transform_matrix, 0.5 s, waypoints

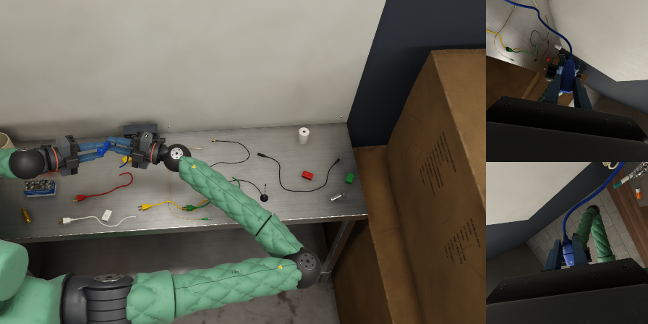R 583 -195 354, 22 97 11, -36 18 -92, 20. L 548 -166 374, 43 -83 -35, 38 -19 91, 24. Camera -291 -546 1624, 53 -4 -85, -4 -100 2
right matrix: 0.909 -0.357 0.215 0.583 -0.158 0.182 0.971 -0.195 -0.385 -0.916 0.109 0.354; gripper: 0.020
left matrix: 0.820 0.377 0.431 0.548 0.523 -0.185 -0.832 -0.166 -0.234 0.907 -0.349 0.374; gripper: 0.024

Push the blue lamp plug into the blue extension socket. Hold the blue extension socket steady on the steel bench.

right matrix: 0.915 -0.356 0.188 0.589 -0.131 0.179 0.975 -0.195 -0.381 -0.917 0.117 0.350; gripper: 0.000
left matrix: 0.810 0.379 0.447 0.555 0.540 -0.186 -0.821 -0.168 -0.228 0.906 -0.355 0.370; gripper: 0.000
